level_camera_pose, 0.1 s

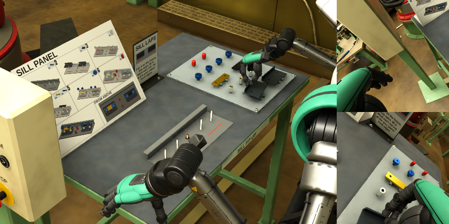R 291 976 1534, 0 100 -1, -80 0 61, 0, tips 15 37 123, 25 48 124, 7 51 124, -10 41 57, -21 41 52. L -54 800 741, 0 100 0, 88 0 -47, 96, tips 15 12 123, 21 -106 124, 4 -106 125, -13 -107 122, -28 -104 102. Base. Camera 1029, 0 59 81, 100 -1 0
R573744633500600499420500561000t500500500i500500500m500500500r500500500l500500500 L486700435500600500588500453096t500500500i500500500m500500500r500500500l500500500 B500500500

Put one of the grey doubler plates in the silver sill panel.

R566738626500600499420500560000t503524490i495490496m498490495r499501499
